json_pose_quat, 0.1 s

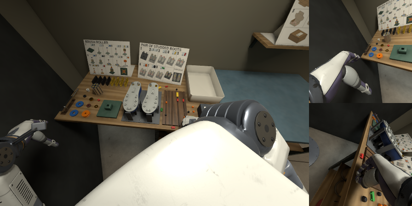R 182 -380 7, 10 -14 -98, 80 60 0, 6, tips 15 32 124, 16 60 125, 6 44 69, -10 40 60, -21 40 55. L 497 198 253, 18 -9 -98, -98 -8 -18, 96, tips 15 12 123, 21 -106 124, 4 -106 125, -13 -107 122, -28 -104 102. Base. Head -40 54. Camera 106 -46 673, 45 -37 -81, -64 -77 0
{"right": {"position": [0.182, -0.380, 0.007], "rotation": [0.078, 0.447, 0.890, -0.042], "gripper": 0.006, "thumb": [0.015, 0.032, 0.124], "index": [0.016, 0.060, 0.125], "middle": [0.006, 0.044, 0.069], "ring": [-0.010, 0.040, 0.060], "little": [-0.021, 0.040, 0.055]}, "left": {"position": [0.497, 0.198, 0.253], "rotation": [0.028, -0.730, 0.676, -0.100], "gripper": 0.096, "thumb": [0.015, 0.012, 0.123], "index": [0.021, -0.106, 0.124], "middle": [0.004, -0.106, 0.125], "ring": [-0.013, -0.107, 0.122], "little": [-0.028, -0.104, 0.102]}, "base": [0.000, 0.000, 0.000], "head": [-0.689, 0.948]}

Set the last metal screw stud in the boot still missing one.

{"right": {"position": [0.181, -0.380, 0.006], "gripper": 0.000, "thumb": [0.016, 0.043, 0.120], "index": [0.017, 0.051, 0.122], "middle": [0.006, 0.044, 0.066], "ring": [-0.010, 0.041, 0.057], "little": [-0.021, 0.041, 0.053]}, "left": {"position": [0.497, 0.197, 0.253]}}
